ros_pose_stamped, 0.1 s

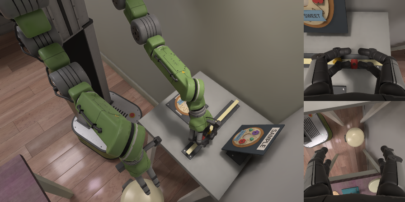R 509 -310 134, 10 5 -99, 93 -37 7, 126, tips 18 -74 147, 18 74 147, -18 74 147, -18 -74 147. L 666 -54 52, 53 -12 -84, -25 -97 -2, 14, tips 18 15 130, 18 -15 130, -18 -16 131, -18 16 131. Base. Camera 596 -430 775, -25 48 -84, 85 53 5
right_pose: {position: {x: 0.5090, y: -0.3103, z: 0.1343}, orientation: {x: 0.826, y: 0.562, z: 0.053, w: 0.007}}
right_gripper: {position: 0.1261}
right_thumb: {thumb_x: 0.0184, thumb_y: -0.0738, thumb_z: 0.1467}
right_index: {index_x: 0.0184, index_y: 0.0736, index_z: 0.1467}
right_middle: {middle_x: -0.0184, middle_y: 0.0736, middle_z: 0.1467}
right_ring: {ring_x: -0.0184, ring_y: -0.0736, ring_z: 0.1467}
left_pose: {position: {x: 0.6657, y: -0.0536, z: 0.0522}, orientation: {x: 0.951, y: -0.122, z: 0.282, w: 0.026}}
left_gripper: {position: 0.0137}
left_thumb: {thumb_x: 0.0184, thumb_y: 0.0150, thumb_z: 0.1302}
left_index: {index_x: 0.0184, index_y: -0.0148, index_z: 0.1305}
left_middle: {middle_x: -0.0184, middle_y: -0.0161, middle_z: 0.1312}
left_ring: {ring_x: -0.0184, ring_y: 0.0163, ring_z: 0.1311}
base: {forward: 0.0000, left: 0.0000, turn_left: 0.000}

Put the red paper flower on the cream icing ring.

right_pose: {position: {x: 0.5085, y: -0.3100, z: 0.1346}, orientation: {x: 0.826, y: 0.562, z: 0.053, w: 0.008}}
left_pose: {position: {x: 0.6468, y: -0.0385, z: 0.0612}, orientation: {x: 0.952, y: -0.120, z: 0.280, w: 0.034}}
left_gripper: {position: 0.0139}
left_thumb: {thumb_x: 0.0184, thumb_y: 0.0149, thumb_z: 0.1302}
left_index: {index_x: 0.0184, index_y: -0.0152, index_z: 0.1304}
left_middle: {middle_x: -0.0184, middle_y: -0.0158, middle_z: 0.1309}
left_ring: {ring_x: -0.0184, ring_y: 0.0159, ring_z: 0.1307}
base: {forward: -0.0001, left: -0.0001, turn_left: 0.000}
